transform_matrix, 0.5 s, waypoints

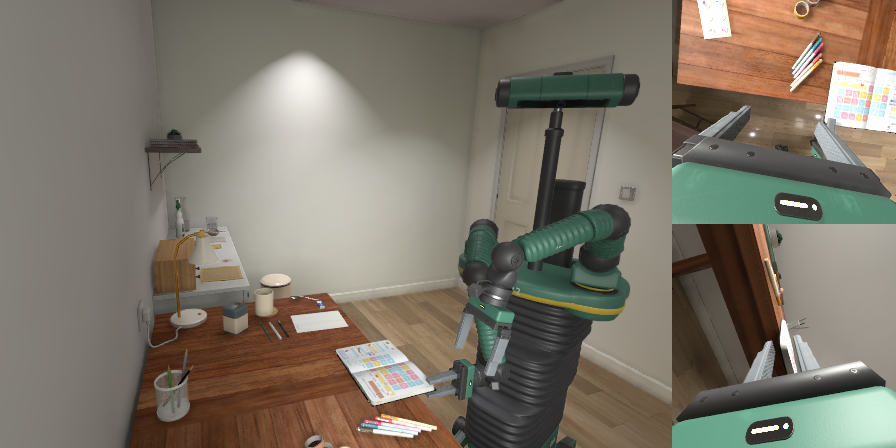R 596 -43 6, 94 -34 0, 0 0 100, 34. L 660 113 212, 22 -10 -97, -42 -91 0, 110. Base. Camera 1472 509 724, -64 -73 -22, -76 65 2
right matrix: 0.341 0.000 0.940 0.596 0.940 0.001 -0.341 -0.043 -0.001 1.000 0.001 0.006; gripper: 0.034
left matrix: 0.880 -0.421 0.218 0.660 -0.409 -0.907 -0.100 0.113 0.239 -0.001 -0.971 0.212; gripper: 0.110
base: 0.000 0.000 0.000

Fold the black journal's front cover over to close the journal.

right matrix: 0.339 -0.030 0.940 0.601 0.937 -0.076 -0.340 -0.044 0.081 0.997 0.002 0.018; gripper: 0.008
left matrix: 0.880 -0.421 0.217 0.660 -0.409 -0.907 -0.100 0.113 0.239 -0.001 -0.971 0.212
